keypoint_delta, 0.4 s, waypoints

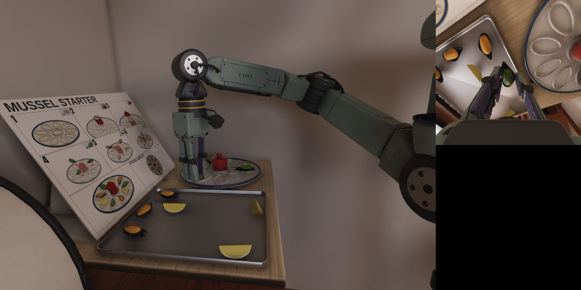R -64 201 559, -1 100 -1, 61 1 79, 27. Base. Camera 270, -1 24 97, 100 5 0

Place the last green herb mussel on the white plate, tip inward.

R505499536483500528508501476 B500499500
